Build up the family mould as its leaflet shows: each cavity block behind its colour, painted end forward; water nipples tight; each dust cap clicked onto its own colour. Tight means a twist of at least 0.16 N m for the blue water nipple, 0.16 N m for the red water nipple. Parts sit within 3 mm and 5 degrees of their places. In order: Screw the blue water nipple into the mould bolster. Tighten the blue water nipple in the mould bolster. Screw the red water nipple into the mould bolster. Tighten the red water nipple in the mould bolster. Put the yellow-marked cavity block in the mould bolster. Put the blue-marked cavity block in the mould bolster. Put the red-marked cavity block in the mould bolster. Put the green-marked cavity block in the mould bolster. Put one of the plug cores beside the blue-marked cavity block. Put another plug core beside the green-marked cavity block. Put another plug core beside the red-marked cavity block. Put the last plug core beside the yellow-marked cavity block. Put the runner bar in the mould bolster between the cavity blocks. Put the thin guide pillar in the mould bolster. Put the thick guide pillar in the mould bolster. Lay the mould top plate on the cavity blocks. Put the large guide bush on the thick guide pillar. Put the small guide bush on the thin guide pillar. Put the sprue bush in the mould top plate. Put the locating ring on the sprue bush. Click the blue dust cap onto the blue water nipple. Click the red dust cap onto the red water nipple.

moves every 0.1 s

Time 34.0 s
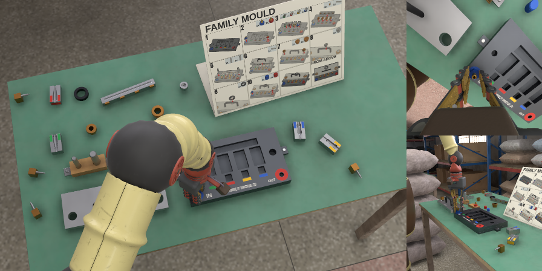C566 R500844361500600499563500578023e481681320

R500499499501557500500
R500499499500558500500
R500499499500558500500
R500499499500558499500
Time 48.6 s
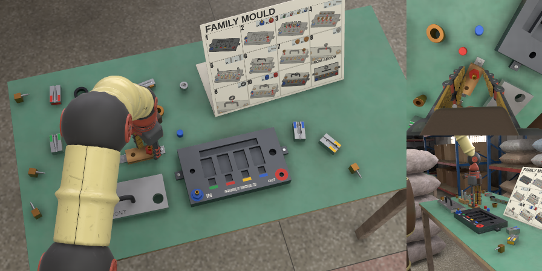C566 R466848396500600500568500426046e460691338

hold
hold
hold
hold
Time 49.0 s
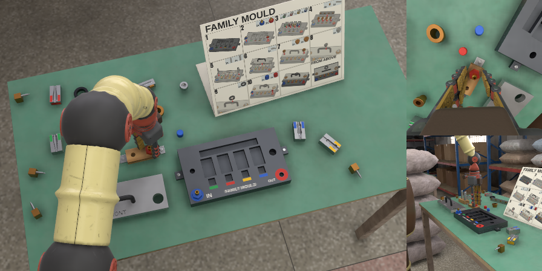C566 R466848396500600500568500426032e460691338

hold
hold
hold
hold
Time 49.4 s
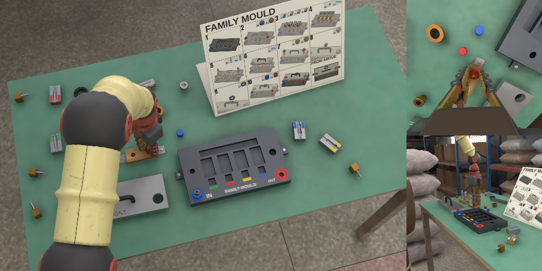C566 R466848396500600500568500426023e460691338

hold
hold
hold
hold
R501486498500499500500
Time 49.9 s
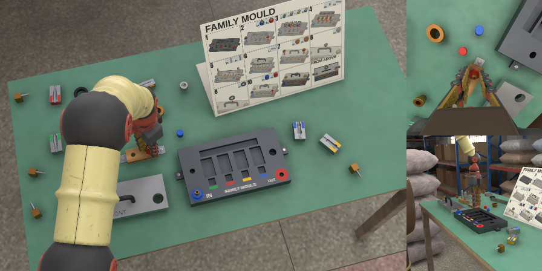C566 R466848396500600500568500426023e460691338

R504474498500497500500
R516467496500490500500
R529470492500481500500
R541479491500474500500
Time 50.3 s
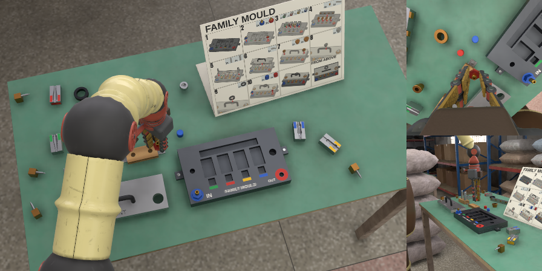C566 R475836393500600501581501442023e463683331

R546490490499470500500
R548496490499469499500
R548498490500469499500
R547498489500468499500
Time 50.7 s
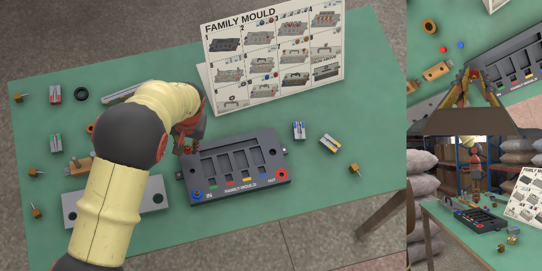C566 R496835389499600500599501485023e474682328

R547498488500468499500
R547498489500469499500
R548499489500469499500
R548499490500468499500
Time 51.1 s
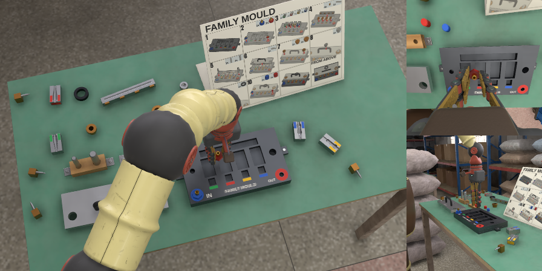C566 R517835385499600499595501532023e486684326

R547499489500468499500
R547498489501469499500
R548497489501469499500
R548498489500468499500
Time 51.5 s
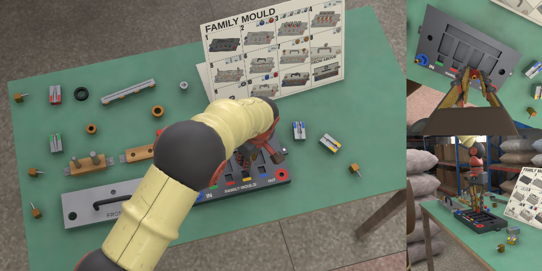C566 R537835380499600500570501572023e496686323

R547499489500468499500
R546501490500470499500
R542503491500473499500
R529509493500481499500
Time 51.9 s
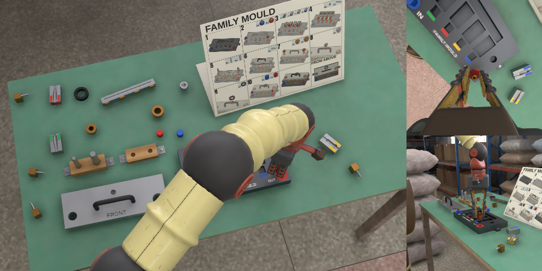C566 R555836376499600499537501593023e507691321

R515512496501489499500
R505508498
R500501499500499499500
R499498498
